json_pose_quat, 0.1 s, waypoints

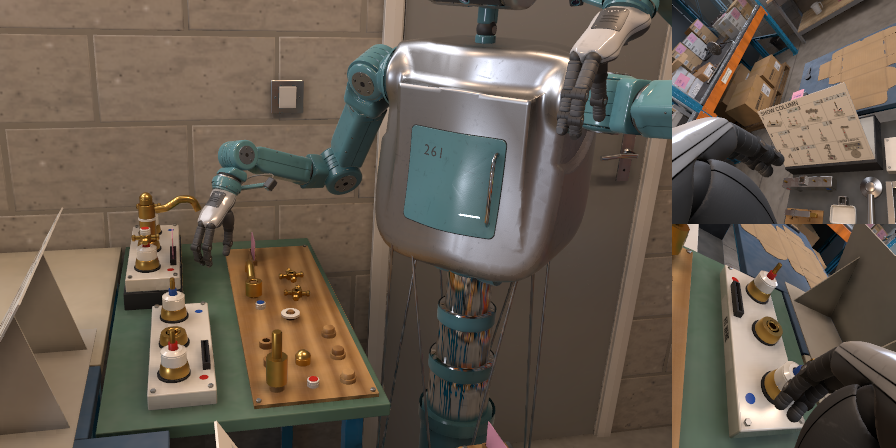R 324 -437 117, 0 0 -100, 99 16 0, 51, tips 15 14 124, 21 80 125, 4 80 125. L 401 318 531, 0 0 -100, -100 0 0, 96, tips 15 12 123, 21 -106 124, 4 -106 125. Base. Camera 1289 598 696, -75 -56 -34, -61 79 3
{"right": {"position": [0.324, -0.437, 0.117], "rotation": [0.001, 0.646, 0.763, 0.002], "gripper": 0.051, "thumb": [0.015, 0.014, 0.124], "index": [0.021, 0.080, 0.125], "middle": [0.004, 0.080, 0.125]}, "left": {"position": [0.401, 0.318, 0.531], "rotation": [0.002, 0.707, -0.707, -0.001], "gripper": 0.096, "thumb": [0.015, 0.012, 0.123], "index": [0.021, -0.106, 0.124], "middle": [0.004, -0.106, 0.125]}, "base": [0.000, 0.000, 0.000]}

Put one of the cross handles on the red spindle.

{"right": {"position": [0.289, -0.436, 0.105], "rotation": [0.001, 0.651, 0.759, 0.002]}, "left": {"position": [0.401, 0.318, 0.530], "rotation": [0.000, 0.707, -0.707, 0.000]}}
